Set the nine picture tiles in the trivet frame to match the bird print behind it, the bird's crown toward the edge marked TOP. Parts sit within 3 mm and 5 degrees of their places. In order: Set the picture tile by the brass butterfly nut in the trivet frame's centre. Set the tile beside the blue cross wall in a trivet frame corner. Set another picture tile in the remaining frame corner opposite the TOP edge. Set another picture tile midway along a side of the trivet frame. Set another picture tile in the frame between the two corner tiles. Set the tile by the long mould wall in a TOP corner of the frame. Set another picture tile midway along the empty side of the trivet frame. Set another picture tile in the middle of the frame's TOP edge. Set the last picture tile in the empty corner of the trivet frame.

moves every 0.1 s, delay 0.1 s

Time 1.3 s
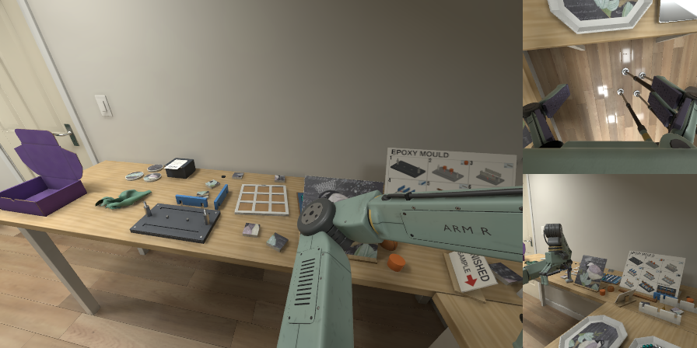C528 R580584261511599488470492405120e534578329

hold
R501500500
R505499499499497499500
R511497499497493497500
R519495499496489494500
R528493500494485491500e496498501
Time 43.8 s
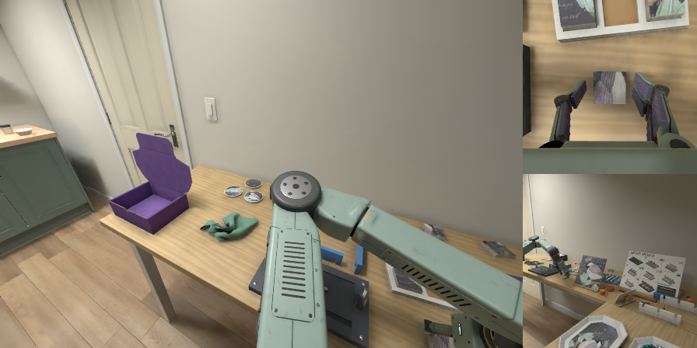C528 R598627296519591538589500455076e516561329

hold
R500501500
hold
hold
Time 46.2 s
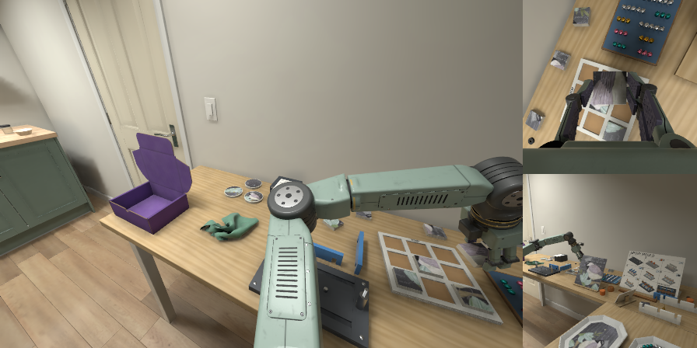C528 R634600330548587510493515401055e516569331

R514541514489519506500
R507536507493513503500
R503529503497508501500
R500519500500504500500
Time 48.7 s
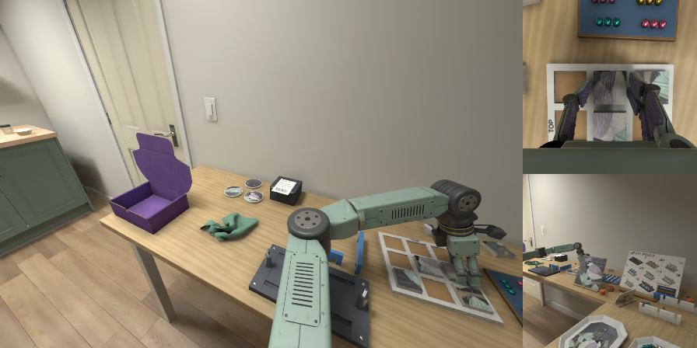C528 R640626336540591485466500406061e527587332

R500487500500500500515
R499476500501499500500
R496468501503497499500
R488462507510492495500e478481503
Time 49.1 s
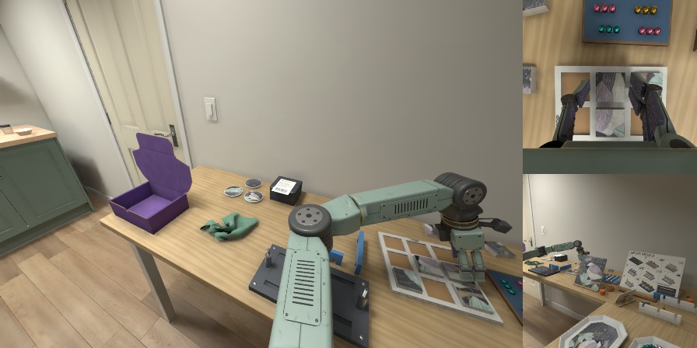C528 R639619336540591487467501406068e528584331

R479463513518488491500e460481505
R470472520524484487500
R464482523527483485500
R460492526528482485500
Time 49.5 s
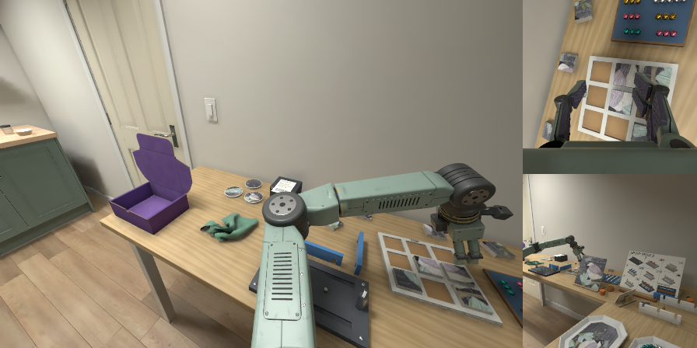C528 R630606342552583520487531406076e513576333

R459497527525482485500
R454499531518482488500
R449500538510481491500
R447500542502481493500
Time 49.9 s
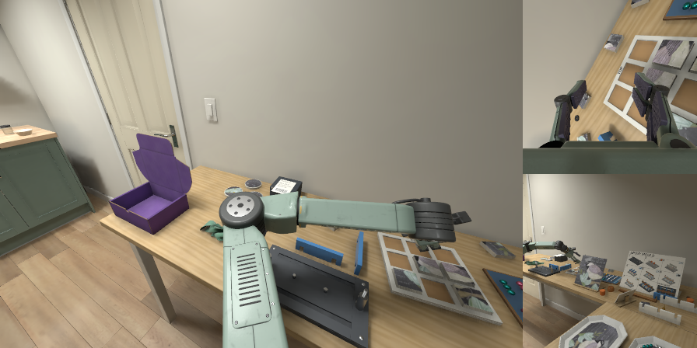C528 R611604355556560557519558421076e490575332

R445501544495482495500
R447500543486485499500
R451501542477488502500
R453506541469490503500
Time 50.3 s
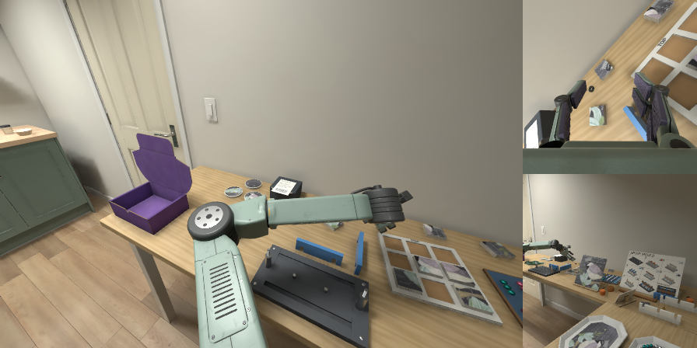C528 R589605373544565562541547422076e474579328

R458513537467492503500
R466522530470494501500
R476529522475495500500e509517505
R485530514484496500500e507518504
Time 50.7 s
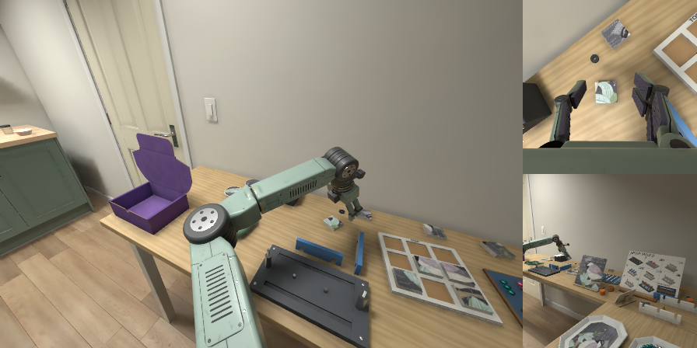C528 R573611387537587532548511413076e472580327

R492527507491497500500
R497520503496498500500
R499512501499498500500
R500506500
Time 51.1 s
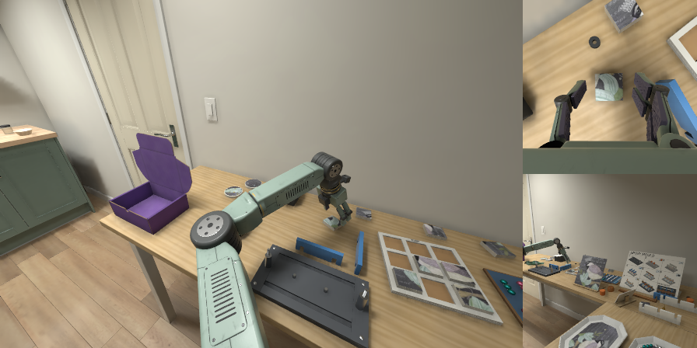C528 R570621390536591522552500414076e474586328

hold
R500500500
hold
R500500500
R500504501500499500500
R500509501
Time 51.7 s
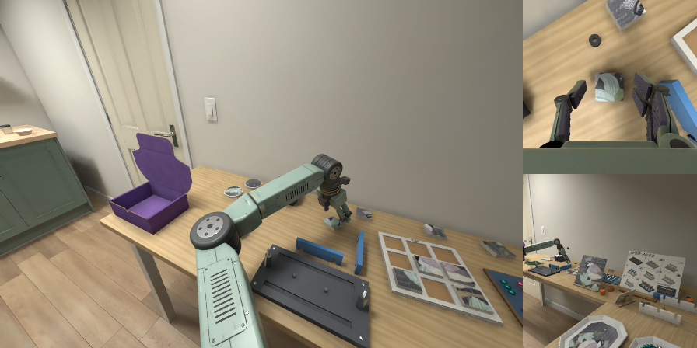C528 R570622390536591522552500415076e474587328

R500511501500499501500
R500511500
R500508500
R500506500500500500470
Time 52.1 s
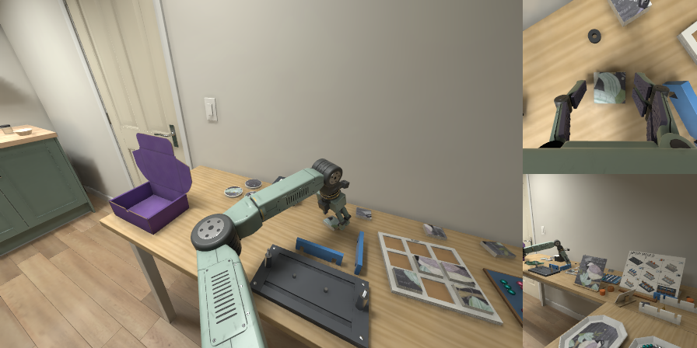C528 R570627391535591523553500416076e474588328

R500504500
R500503500
hold
hold
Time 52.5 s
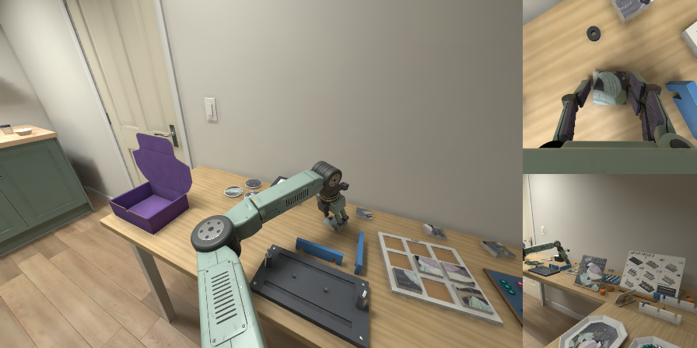C528 R570628391535591523553500415059e474589328

hold
hold
hold
R500494500
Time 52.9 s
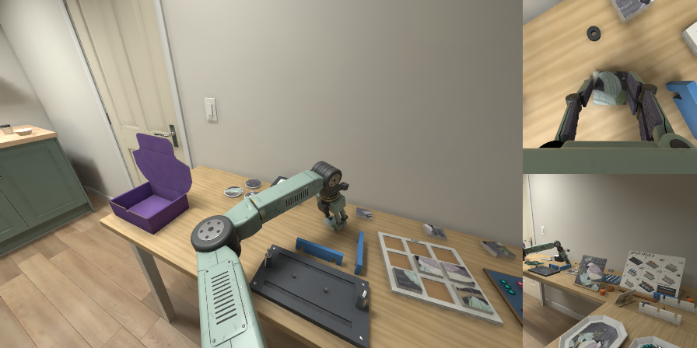C528 R570628391535591523553500416055e474589328

R500487500
R501476499501501500500
R502468496505503500500
R507461488513504501500
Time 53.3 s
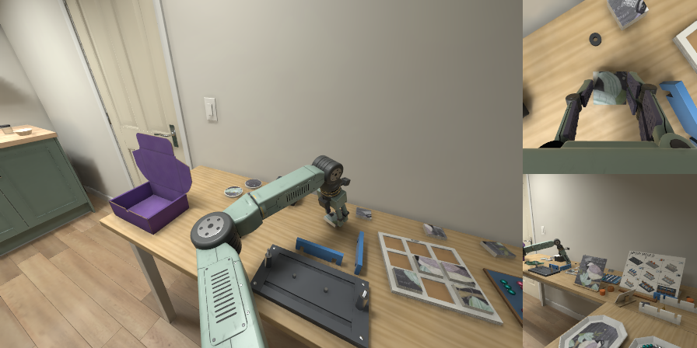C528 R570621390535591523553501415055e474587328

R512460480521505501500
R519468470528506501500e483485491
R525477462533507500500
R531487453533509499500
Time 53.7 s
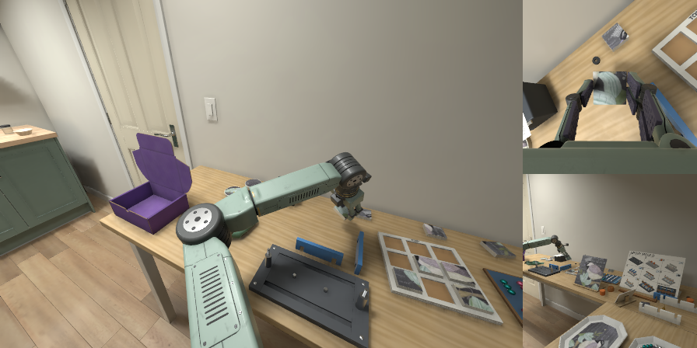C528 R576607381537579549546530417055e470578326

R534494449527511500500
R537498446518515502500
R538499446508518505500
R538500447499519508500
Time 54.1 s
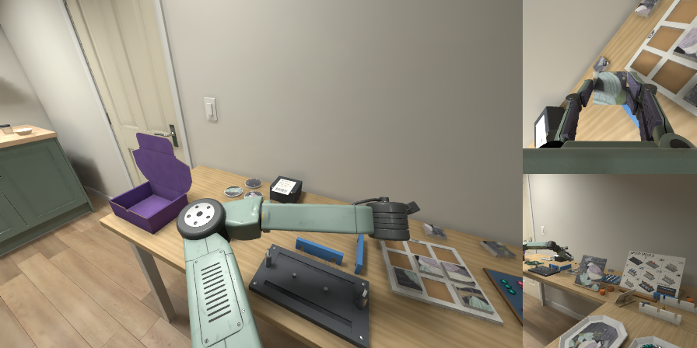C528 R590604359547559566532558425055e470575325

R538499449492520509500
R534500457483520511500
R529502464475520513500
R528505467470519513500
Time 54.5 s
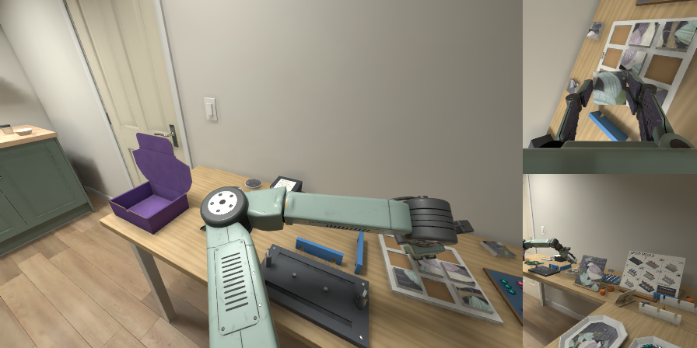C528 R605604339553574541501548412055e482570329

R527510469470518512500
R523518474475516510500
R518525480481513508500
R510528488488508505500
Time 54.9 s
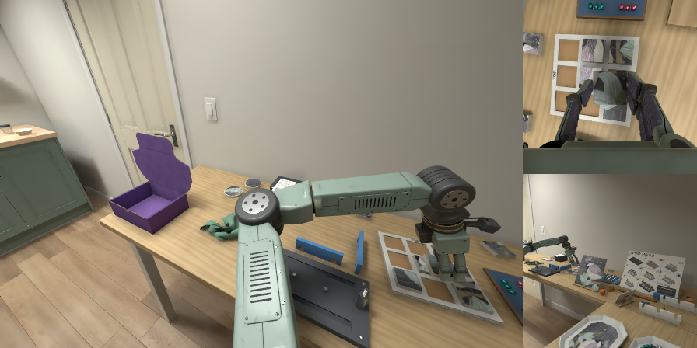C528 R615610327543590496472509404055e499574332

R505526494494505502500
R501519499
R500512500500501500500
R499507500
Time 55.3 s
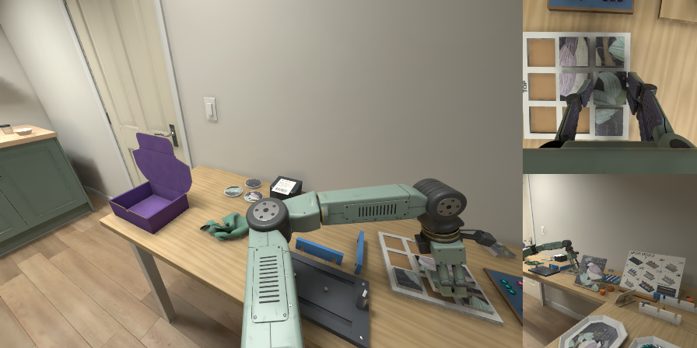C528 R617619325540591486466500406055e504581334

hold
hold
hold
R500503501
R500507501
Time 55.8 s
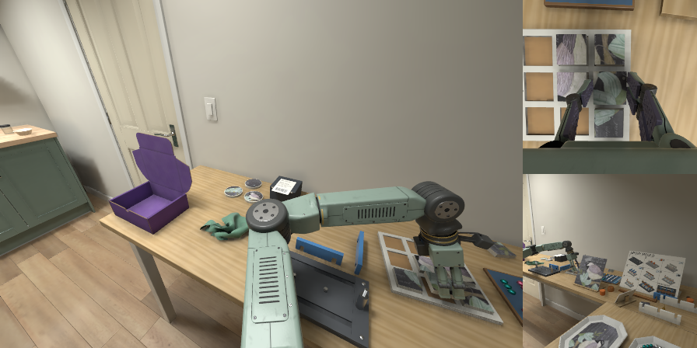C528 R617621325539591486466500406055e504582334

R500508501
R500507500
R500507500
R500507500
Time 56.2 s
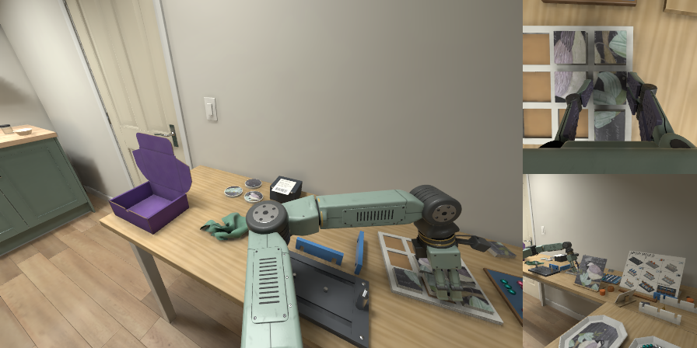C528 R617624325539591486466500406055e504583334

R500505500
R500504500
hold
hold
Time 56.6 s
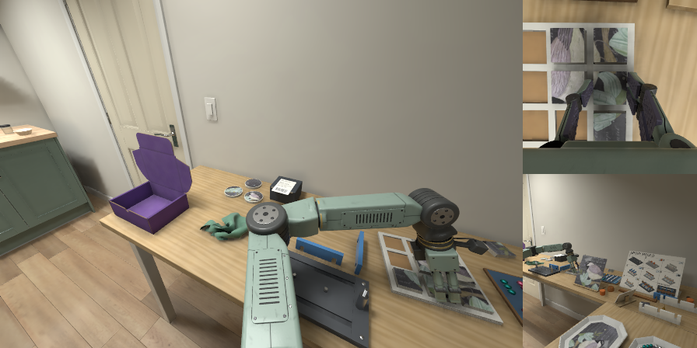C528 R617625325539591486466500406055e504584334

R500503499500500500510
R500503499500500500506
R499502499
R499500498
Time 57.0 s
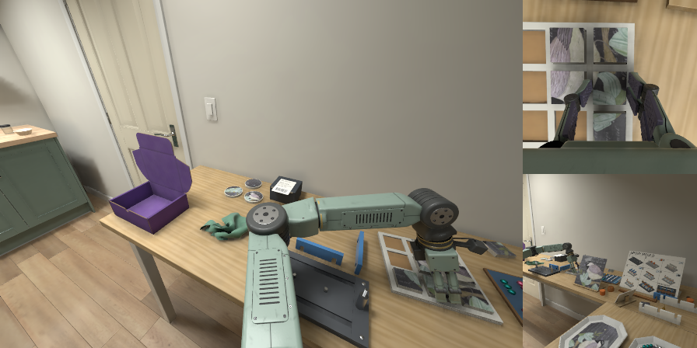C528 R617626325539591485466499406062e504584334

R499494499
R500487499501499499515
R500476500501497499500e500490500
R500467500501493499500e500483499
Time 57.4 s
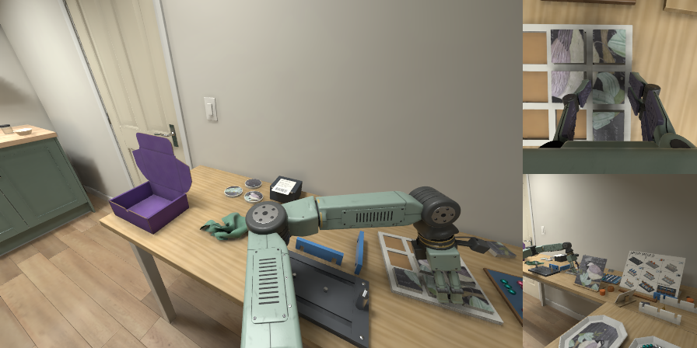C528 R617623324540591486466500406063e503583334

R500455499503485498500e496472497
R499448498504477496500
R499444498505471492500
R499444499505467489500
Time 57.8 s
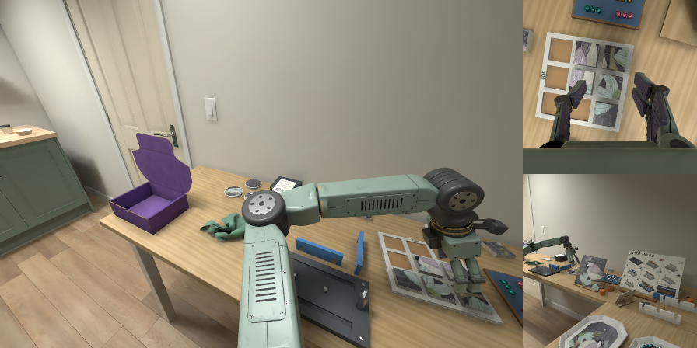C528 R616606324544590498486504401076e502573333

R499444499504465486500
R498445500502466484500e493470489
R498447502501468481500e497484493
R498449506501470479500e501493497
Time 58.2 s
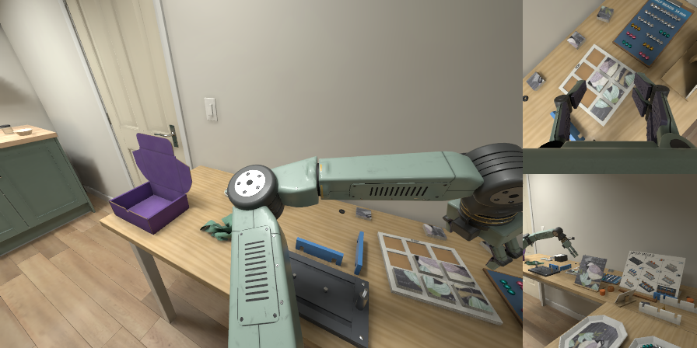C528 R616583324554579527535508407076e497556328

R496456514501475480500e501502501
R494468521501482484500e496505502
R494484525500488488500
R495495522500492492500
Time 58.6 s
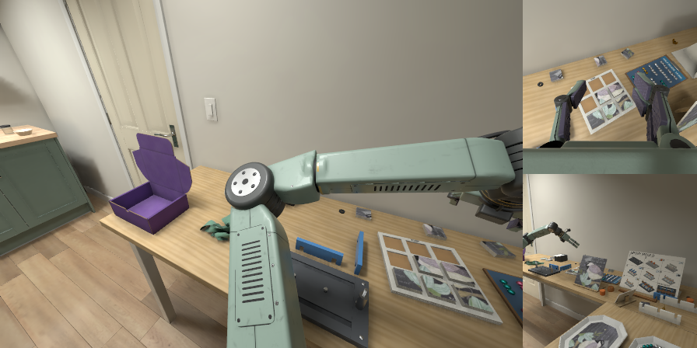C528 R614564329560564548566494425076e496555327

R497500513
hold
hold
hold
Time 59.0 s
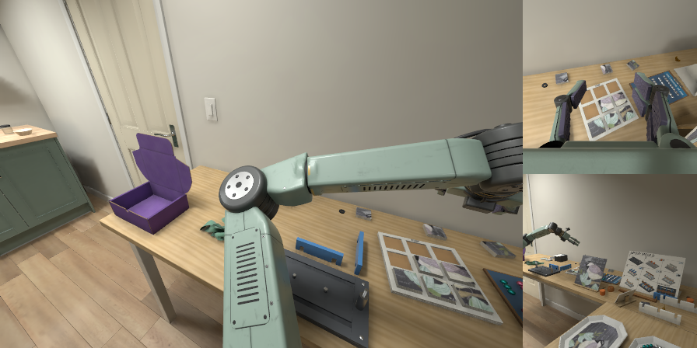C528 R613563335561559552570489430076e494557328

hold
hold
R501501500
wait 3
B500499499
B501496496
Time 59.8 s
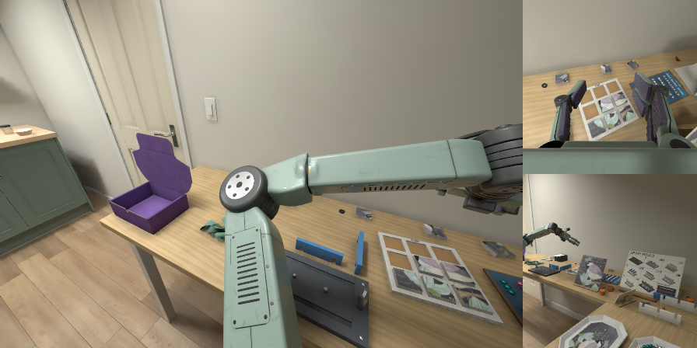C528 R613563335561559552570490430076e494557328

B503491492
R501501499 B504486488
B505482483
B507478479
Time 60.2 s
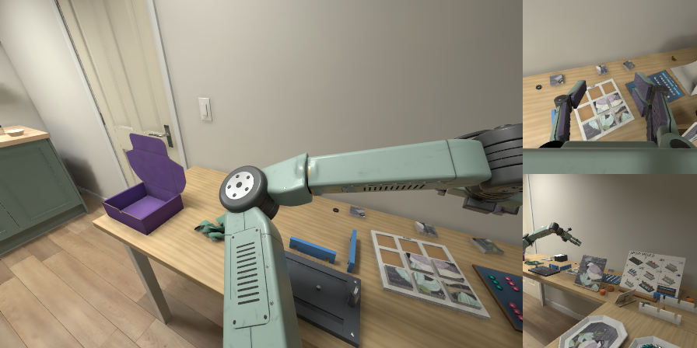C528 R613563335561559552570489430076e494557328

B508474475
B509470472
B509467469
B510463466
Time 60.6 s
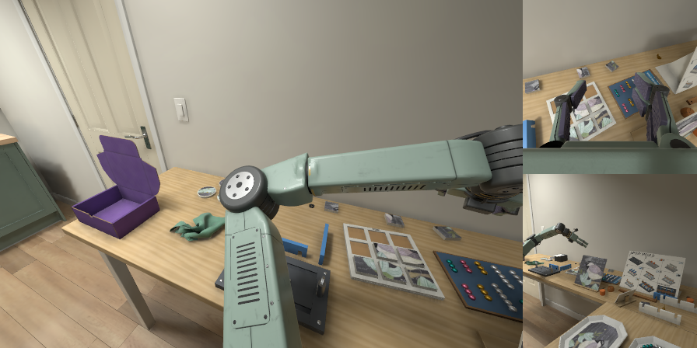C528 R613563335561559552570489430076e498557327

B511461463
B512459461
B512456459
B512456459
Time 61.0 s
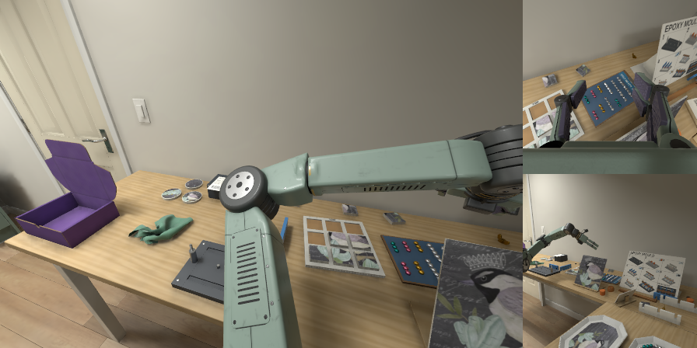C528 R613563335561559552570489430076e494557328

B512454458
B512454458
B513455458
B513455457
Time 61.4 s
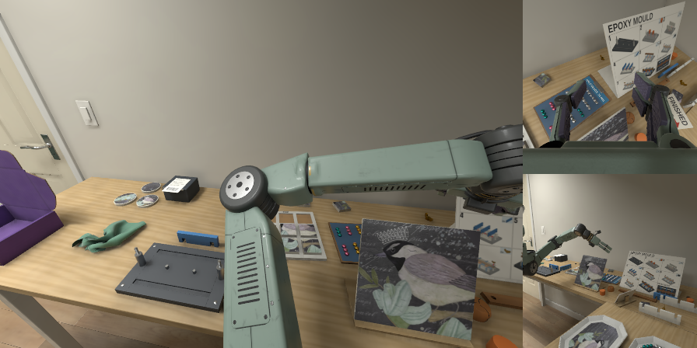C528 R613564335561559552570490430076e494557328

B512456459
B511458461
B511459462
B511463465
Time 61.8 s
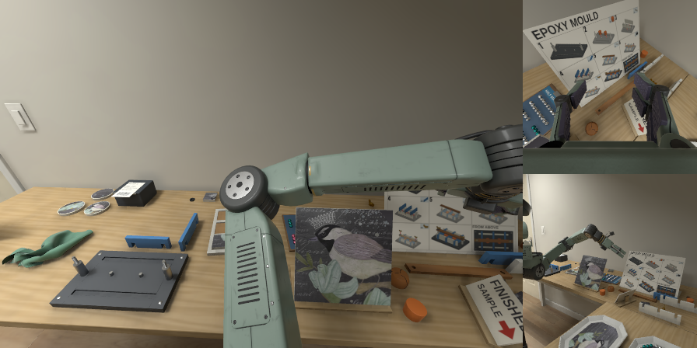C528 R613563335561559552570490430076e494557328

B510465467
B509468470
B508471473
B507476477
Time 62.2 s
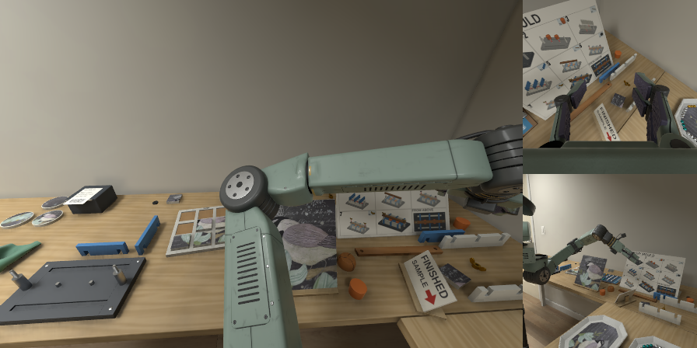C528 R613563335561559552571490430076e494557328

B506480481
B505485485
B503489490
B502493494
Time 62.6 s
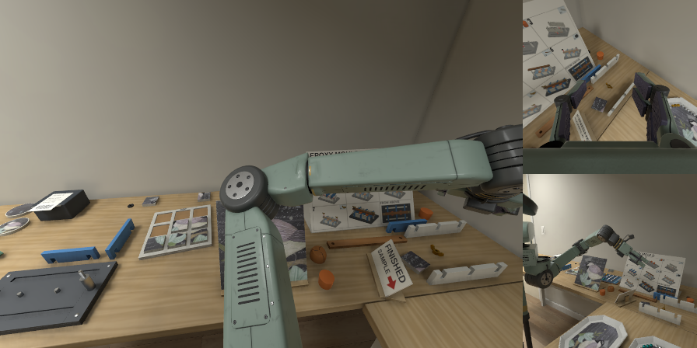C528 R613564335561559553571490430076e494557328

hold
hold
hold
hold
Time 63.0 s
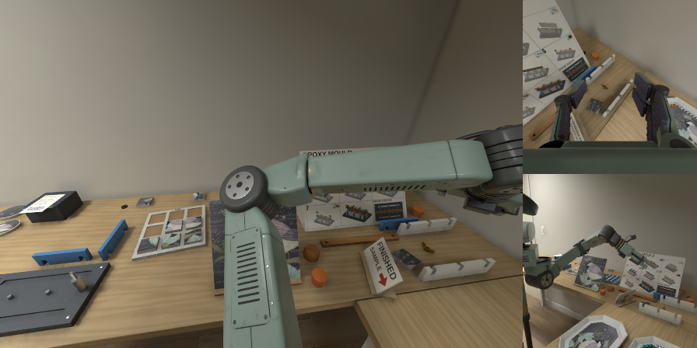C528 R613563335561559552570490430076e494557328

hold
R499502505499499500500
R498504510497497501500
R497509518494494502500
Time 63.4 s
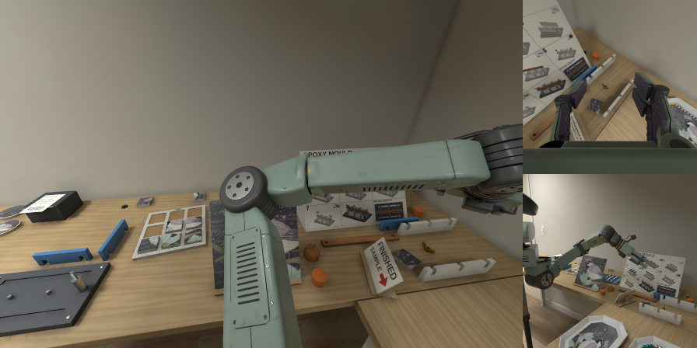C528 R613564336560560552571489431076e494557328

R497514522491491502500
R497525522488486503500
R498536517485481504500
R500543511483476505500
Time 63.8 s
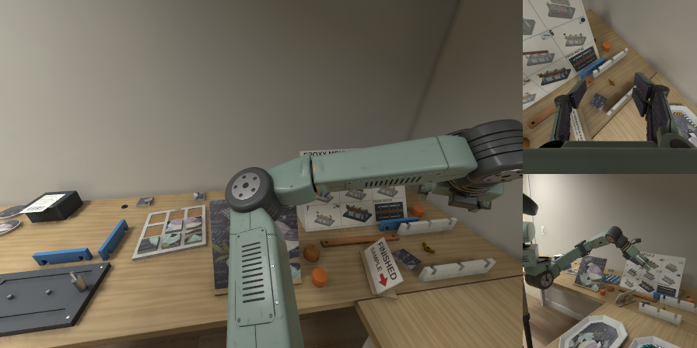C528 R612572344550570552582483445076e496558328

R501546508482472506500
R502546506484470507500
R502546505487470508500
R502547503489469509500
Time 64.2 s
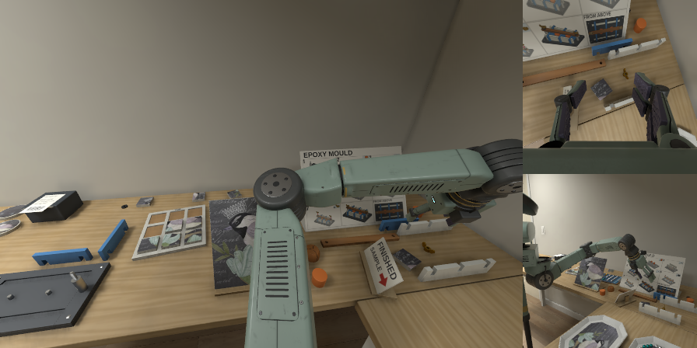C528 R612591348522585547598483486076e509559329

R503547502492469508500
R503546501495472508500
R502543501497477507500
R501534501499484505500e522505496
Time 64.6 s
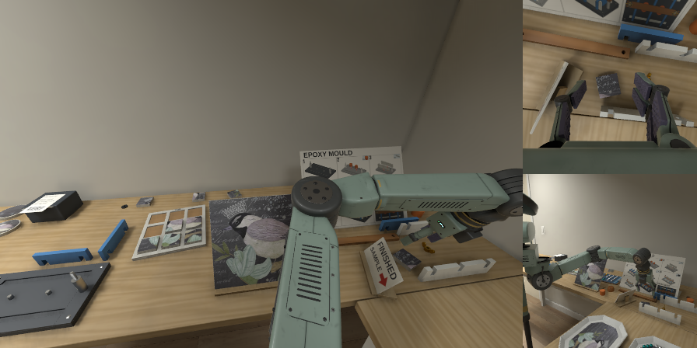C528 R613611349492591540596495529076e526564328

R501527501500488503500e515502496
R501517500500493502500
R500511500500496501500
R500505500
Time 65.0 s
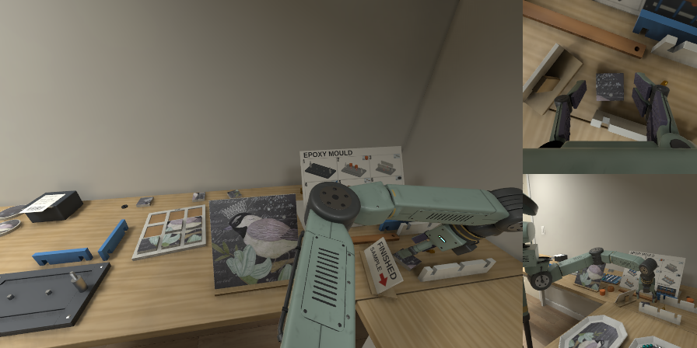C528 R613621349481591538590500544076e534566327

hold
hold
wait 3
R499500501
hold
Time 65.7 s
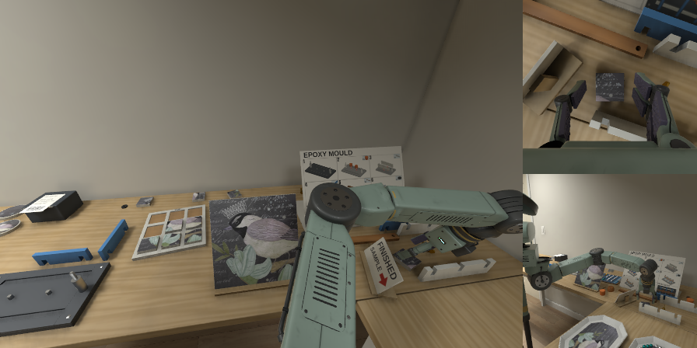C528 R614622349481591538590500544076e535567327

hold
hold
R500505500
R500510501
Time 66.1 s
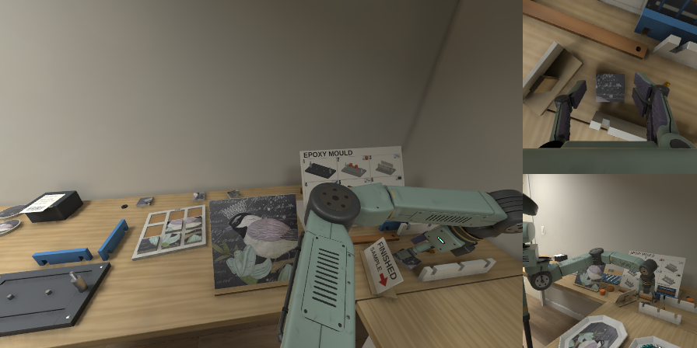C528 R613622349481591538590500544076e534567327

R500513501
R500511500
R500508499
R500506500500500500470
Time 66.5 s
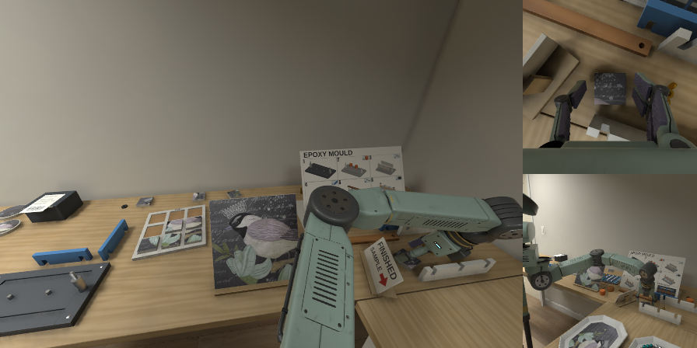C528 R613627349481591538590500544076e534569327

R500504500
R500503500
hold
hold
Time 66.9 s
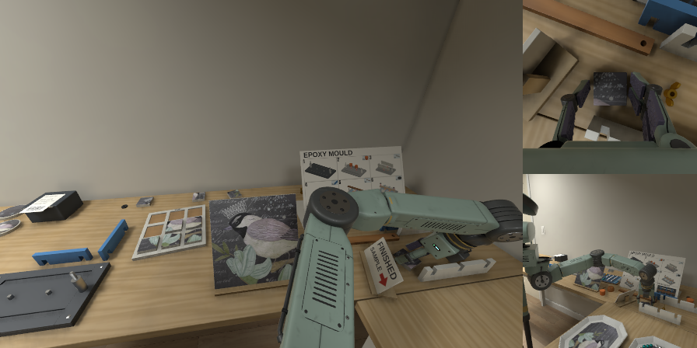C528 R613628349481591538590500544060e534570328

hold
hold
hold
R500494500
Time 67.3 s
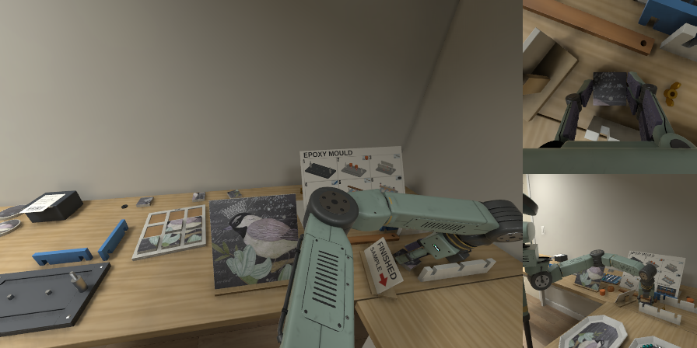C528 R613628349481591538590500544055e534570328

R500488500
R500478500500501498500
R500469499501503496500
R499457499502506492500
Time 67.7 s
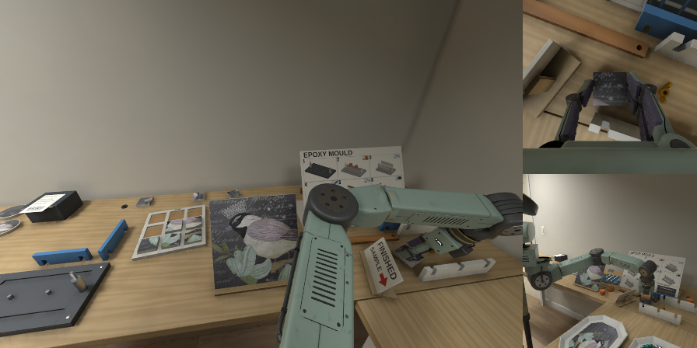C528 R613622349483591538590498543055e534568327

R497449499503510488500
R496443499506514484500
R496441498508516482500
R496442497509516481500
